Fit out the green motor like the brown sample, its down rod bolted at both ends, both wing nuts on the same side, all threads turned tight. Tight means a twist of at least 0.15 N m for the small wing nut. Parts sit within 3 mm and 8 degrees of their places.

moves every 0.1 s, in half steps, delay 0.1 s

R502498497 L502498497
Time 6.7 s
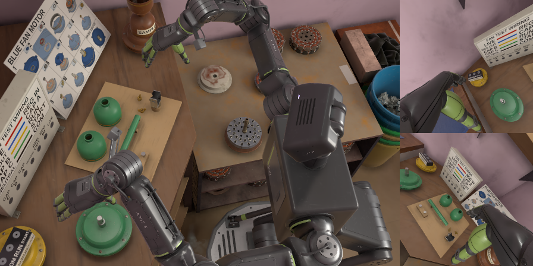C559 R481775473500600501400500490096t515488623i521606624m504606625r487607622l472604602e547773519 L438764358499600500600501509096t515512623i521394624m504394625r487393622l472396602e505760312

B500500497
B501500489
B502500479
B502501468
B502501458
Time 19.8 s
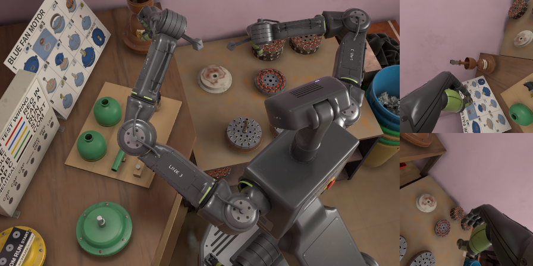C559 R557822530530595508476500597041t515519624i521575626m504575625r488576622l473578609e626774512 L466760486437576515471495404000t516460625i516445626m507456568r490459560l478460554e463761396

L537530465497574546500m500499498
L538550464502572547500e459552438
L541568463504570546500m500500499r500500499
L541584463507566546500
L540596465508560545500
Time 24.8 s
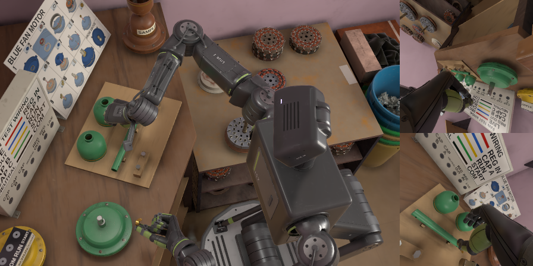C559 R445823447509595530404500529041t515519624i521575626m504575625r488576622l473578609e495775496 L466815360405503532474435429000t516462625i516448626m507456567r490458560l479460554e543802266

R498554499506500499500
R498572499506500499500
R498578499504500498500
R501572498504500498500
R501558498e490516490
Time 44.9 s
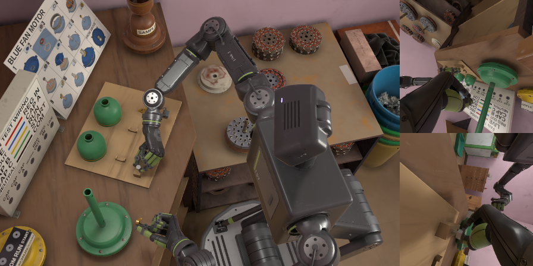C559 R459845420440553440571501429004t515532624i516558626m506543574r490540566l478539559e519787513 L466815360405503532474435429000t515461625i516446626m507457568r490458560l478460555e543802266

Rt501505499i501494498
Rt501509497i502491496m500500497r500500497l501500497
Rt501513496i502489496
Rm500500497r500500497
Rm500500497r500500497l501500498
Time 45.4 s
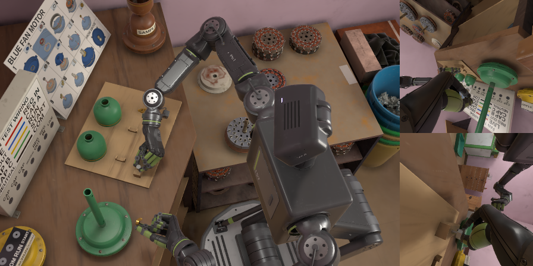C559 R459845420440553440571501429002t515533624i516557625m506544571r490540563l479539557e519787513 L466815360405503532474435429000t515461625i516446626m507457568r490458560l478460555e543802266

Rm500500497l501500498
Ri502488496m500500497r500500497l500500498
Rm500500497r500500497l500500498
R503494500
R503490500m500500497r500501498l500501498
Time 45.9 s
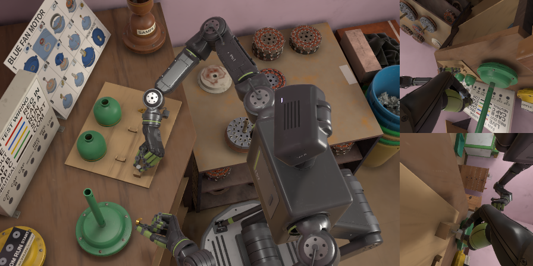C559 R459845420440553440570501429002t515533624i517557626m506544567r490540559l479539553e519787513 L466815360405503532474435429000t515461625i516446626m507457568r490458560l478460555e543802266

R501482498
R501472498498502499500m500500497r500501498
R496464495498504496500
R490460487499504489500i501489496m500501498r500501499l500501499
R475460470498506476500
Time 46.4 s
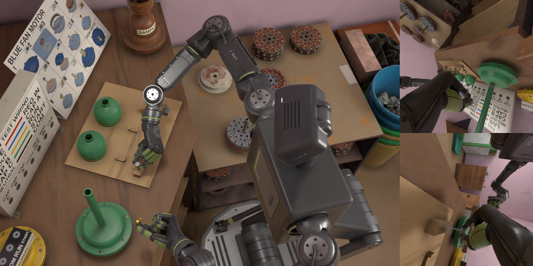C559 R458838419441555441569497428002t515533624i516557626m506544563r490541557l478541552e519786513 L466815361405503532474435429000t515461625i516446626m507457568r490458560l478460555e543802266

R457460454497508462500e435494470
R441462439495508448500r499502499e412494450 L498500499
R428464426493510437500e398510429 L498502499497500500500
R423468420494512429500e395526411 L493506499494502501500
R421468419495512428500e403528400 L485510503490502503500
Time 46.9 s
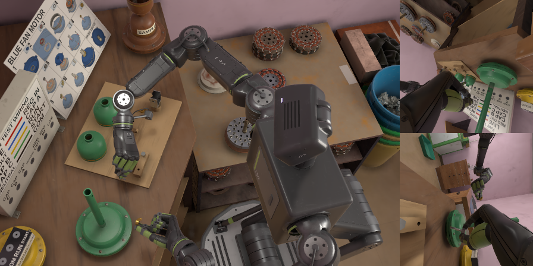C559 R442829402471577443552463423003t515533624i516557625m506545562r490543556l478541551e495788497 L465816361405503532474433431000t515461625i516446626m507457568r490458560l478460555e542802266

R423472420494512429500e415536388 L478516506485502503500
R426476422494514429500e426540380 L472522506479502504500
R434488429495516431500e443542377 L467526507476502504500
R445500434496518434500e456540380 L465526509475502503500
R460512444497518439500e474538394 L465524509475502503500
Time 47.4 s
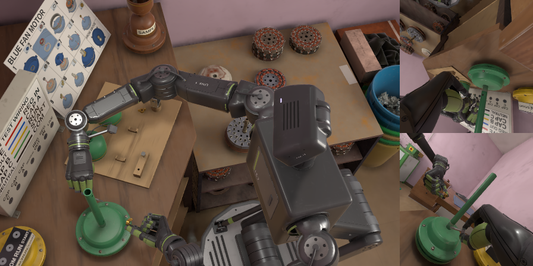C559 R425824382518578440507439421003t515533624i516557625m506545562r490543556l478541551e477798464 L456823363406506533476420445000t515461625i516446626m507457568r490458560l478460555e533801272

R475522458498516448500e487536412 L465528509476502504500
R485522471498514460500e495528435 L465526509478502503500
R492518481498510473500e500520454 L471522508479502504500
R497510490499506484500e501512473 L478516506483502502500
R501502496 L486510505489502501500
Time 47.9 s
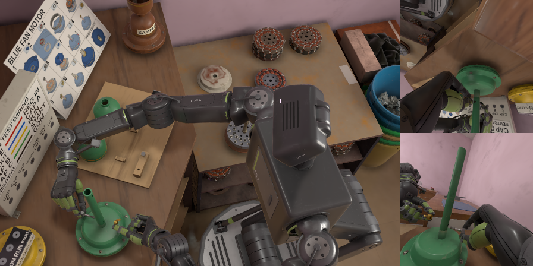C559 R421829373537568436478440423003t515533624i516557625m506545562r490543556l478541551e475805449 L447830365406510533478410463000t515461625i516446626m507457568r490458560l478460555e524800279

L493504502
L500500500497500500500
L503498500
hold
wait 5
R504496501
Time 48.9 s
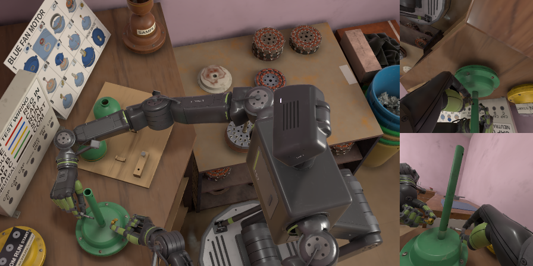C559 R420829373537568436478440423003t515533624i516557625m506545562r490543556l478541551e475805449 L445831365406510533478409466000t515461625i516446626m507457568r490458560l478460555e523800280

hold
hold
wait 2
R506496499500500497500
R507494498498498496500
R507494501498498496500
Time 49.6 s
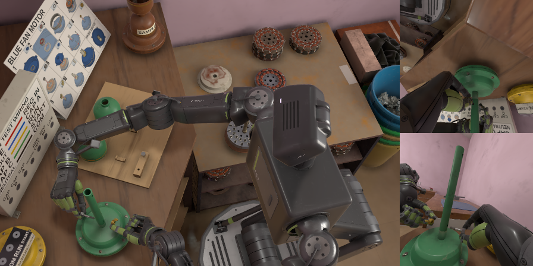C559 R421829373538567436477440423003t515533624i516557625m506545562r490543556l478541551e475805449 L446831365406510533478409466000t515461625i516446626m507457568r490458560l478460555e523800280

R506494499e500506490
R504496501500500497500
hold
hold
hold
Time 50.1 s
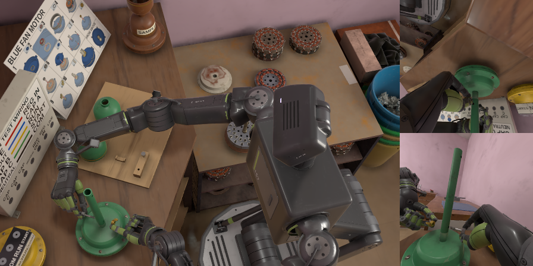C559 R421828373540566436476440424003t515533624i516557625m506545562r490543556l478541551e475806448 L445831365406510533478409466000t515461625i516446626m507457568r490458560l478460555e523800280

R504496498
hold
hold
R506498499
Re501508496
R507496501
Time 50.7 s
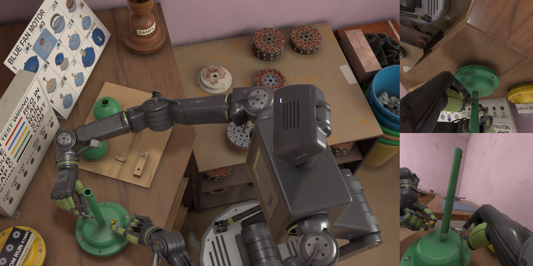C559 R422828373540566436476440424003t515533624i516557625m506545562r490543556l478541551e476807448 L446831365406510533478409466000t515461625i516446626m507457568r490458560l478460555e523800280

hold
R506496499
R506498499500498500500
R506498499
R507496498
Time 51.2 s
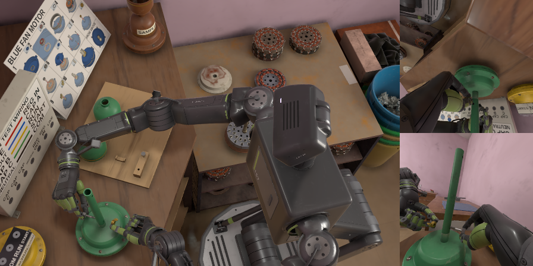C559 R423828373540566436476440423003t515533624i516557625m506545562r490543556l478541551e476808448 L446831365406510533478409466000t515461625i516446626m507457568r490458560l478460555e523800280

hold
R506498499
hold
R507496498
R510496497
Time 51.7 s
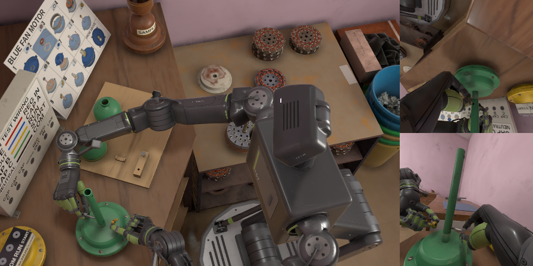C559 R423828373540566436476440423003t515533624i516557625m506545562r490543556l478541551e476809450 L446831365406510533478409466000t515461625i516446626m507457568r490458560l478460555e523800280

R511498499
R511498499
R512498497
R512498497
R512496497
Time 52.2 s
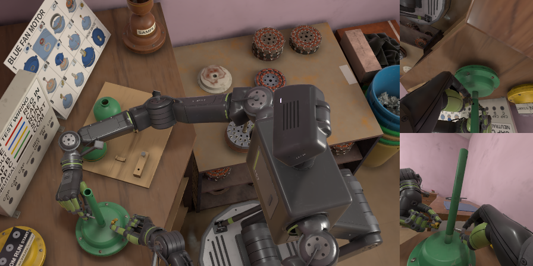C559 R426828372540566436476440423003t515533624i516557625m506545562r490543556l478541551e477810453 L446831365406510533478409466000t515461625i516446626m507457568r490458560l478460555e523800280

R512496497
R503498500
hold
hold
hold
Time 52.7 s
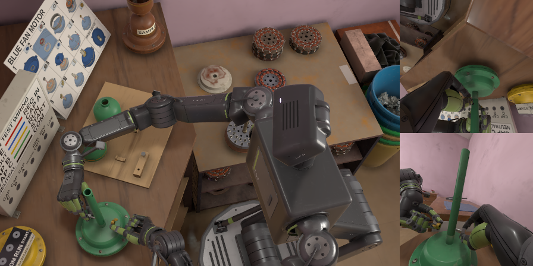C559 R426828372540566436476440423003t514533624i516557625m506545562r490543556l478541551e478811453 L446831365406510533478409466000t515461625i516446626m507457568r490458560l478460555e523800280

hold
hold
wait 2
R506498499
R508498499t503512497
R510496497
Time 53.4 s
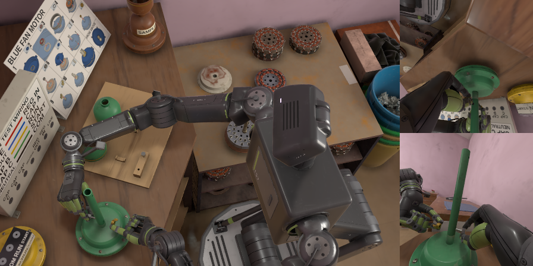C559 R427828372540566436476440423003t514533624i516557626m506545562r490543556l478541551e478811454 L445831365406511533478409466000t515461625i516446626m507457568r490458560l478460555e523800280

R512496497
R503496500
hold
hold
R504498498
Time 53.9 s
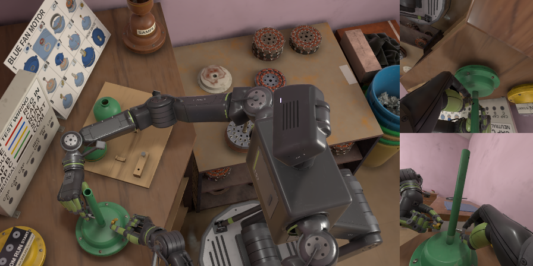C559 R427828372540566436476440423002t514533624i516557626m506545562r490543556l478541551e478811454 L446831365406510533478409466000t515461625i516446626m507457568r490458560l478460555e523800280

hold
hold
hold
R500498500
R497498500
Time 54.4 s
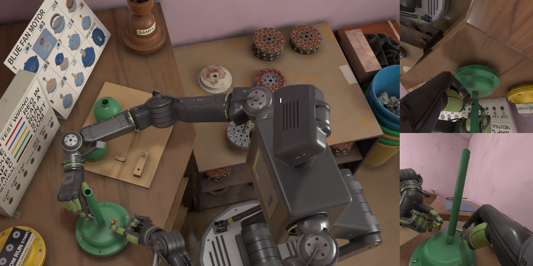C559 R426828372540566436477440423003t515533624i516557626m506545562r490543556l478541551e478811453 L445831365406511533478409466000t515461625i516446626m507457568r490458560l478460555e523800280

R493496502
R489496504
R486498505
R489498504
R493498502
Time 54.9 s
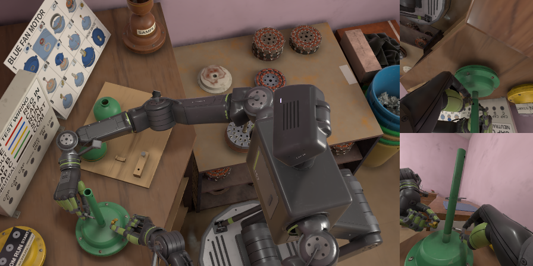C559 R423828373540566436476440423003t515533624i516557626m506545562r490543556l478541551e476808449 L445831365406510533478409466000t515461625i516446626m507457568r490458560l478460555e523800280

R496496502
R496496502
hold
hold
hold
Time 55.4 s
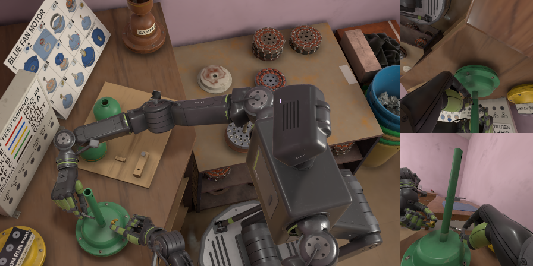C559 R422828373540566436477440423003t516533624i516557626m506545562r490543556l478541551e475807446 L446831365406510533478409466000t515461625i516446626m507457568r490458560l478460555e523800280

hold
R504498501500498500500
R504498501500496503500
R503498500
R503498500500496503500
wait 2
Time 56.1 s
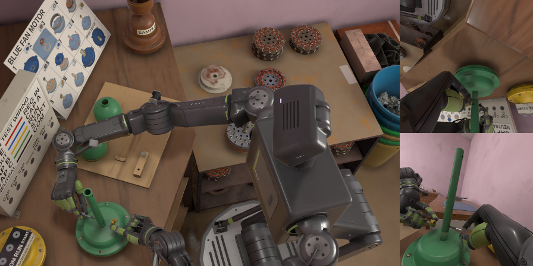C559 R422828373541567438480440423003t516533624i516557626m506545562r490543556l478541551e475805443 L445831365406510533478409466000t515461625i516446626m507457568r490458560l478460555e523800280

R507498501
R507498501
R506498499
R507496498
hold
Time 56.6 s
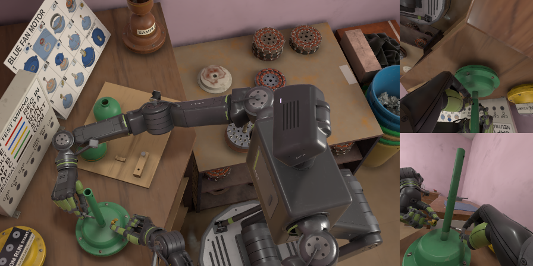C559 R422829373541567438480440422003t516533624i516557626m506545562r490543556l478541551e475806445 L446831365406510533478409466000t515461625i516446626m507457568r490458560l478460555e523800280

R506498499
R506498499
R507498501
R508496499
R508498499
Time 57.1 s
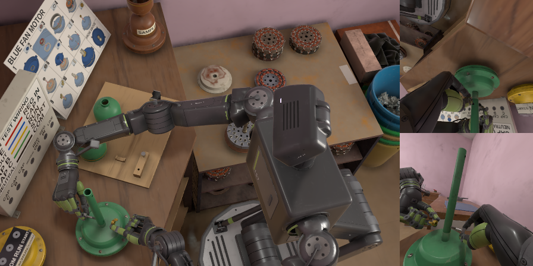C559 R423829373541567438480440422003t516533624i516557626m506545562r490543556l478541551e476808447 L445831365406510533478409466000t515461625i516446626m507457568r490458560l478460555e523800280

R511498499
R512496497
R514496495
R514498498
R514498498
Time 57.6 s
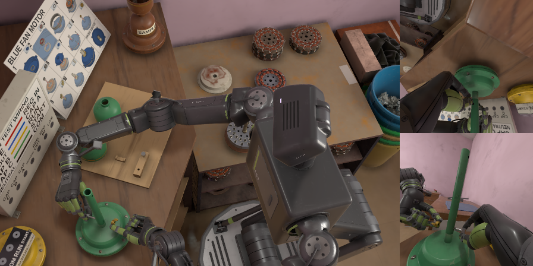C559 R426829372541567438480440422003t516533624i516557626m506545562r490543556l478541551e477810450 L446831365406510533478409466000t515461625i516446626m507457568r490458560l478460555e523800280

R512496497
R502498501
R496498502
hold
hold
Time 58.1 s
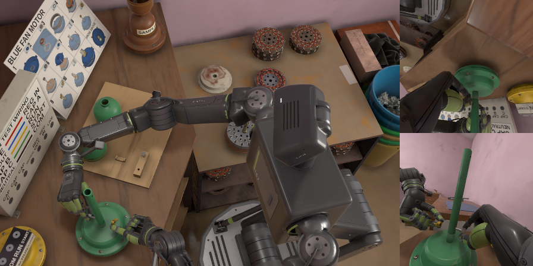C559 R426829372541567438480440423003t516533624i516557626m506545562r490543556l478541551e477810451 L446831365406510533478409466000t515461625i516446626m507457568r490458560l478460555e523800280

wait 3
R506498499
hold
R508498499
R510496497
R510496497
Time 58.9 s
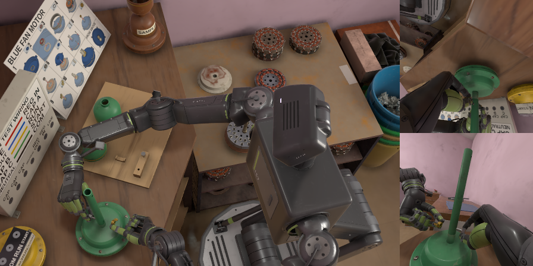C559 R427829372541567438480440423003t516533624i516557626m506545562r490543556l478541551e477811452 L446831365406510533478409466000t515461625i516446626m507457568r490458560l478460555e523800280

R510498497
R511498499
R510496497
R510498497
R510498497
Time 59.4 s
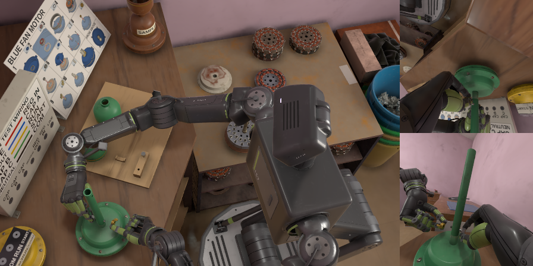C559 R429828371541567438480440423003t516533624i516557626m506545562r490543556l478541551e478812454 L446831365406510533478409466000t515461625i516446626m507457568r490458560l478460555e523800280

R508498499
R508498499
hold
hold
hold
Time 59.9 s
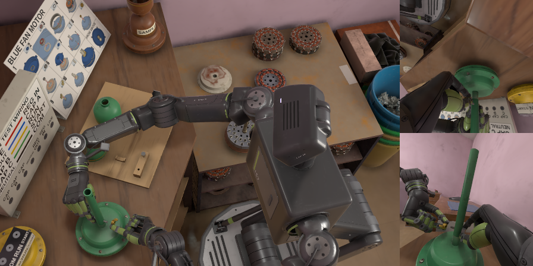C559 R431829371541567438480440423003t516533624i516557626m506545562r490543556l478541551e479813455 L445831365406510533478409466000t515461625i516446626m507457568r490458560l478460555e523800280

Rt501512496i502489497
R504496498
hold
R506498499
hold
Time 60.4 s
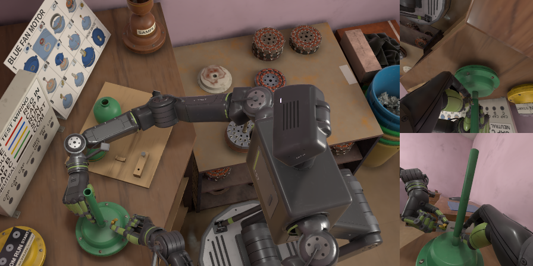C559 R431829371541567438480440423002t515534624i516558626m506545562r490543556l478541551e479813455 L445831365406511533478409466000t515461625i516446626m507457568r490458560l478460555e523800280

R506498499
hold
hold
L503498500500498500500
L502498501500494503500
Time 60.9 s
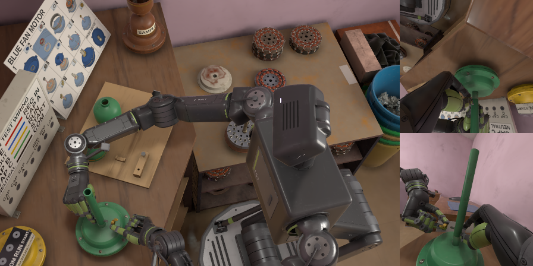C559 R431829371541567438480440423002t514535624i516558626m506545562r490543556l478541551e479813455 L445831365406511533478409466000t515461625i516446626m507457568r490458560l478460555e523800280

L499496504501490506500
L496496505501486508500
L496496505502484507500
L498496503501486506500
L500498503499490504500
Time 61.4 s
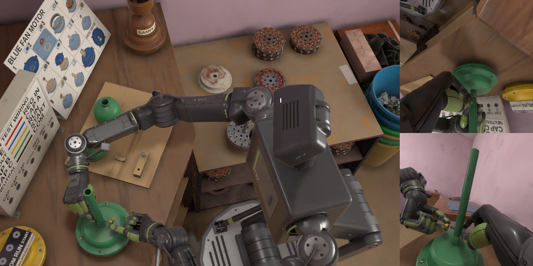C559 R431829371541567438480440423002t514535624i516558626m506545562r490543556l478541551e479813455 L444830366403505522486408463000t515461625i516446626m507457568r490458560l478460555e522805283

L503498500500496503500
Rt503510497i502488495
hold
hold
R506496499
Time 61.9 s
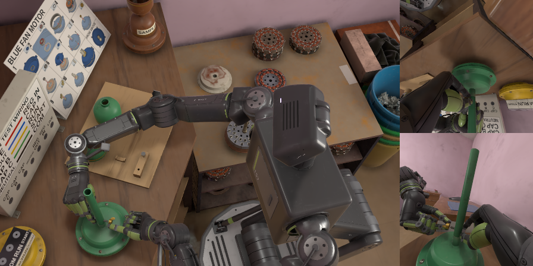C559 R431829371541567438480440423002t515534624i516558626m506545562r490543556l478541551e479813455 L444830366402504519489408462000t515461625i516446626m507457568r490458560l478460555e522805284

hold
hold
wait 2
L500498500
L500498500500500497500
L500498500
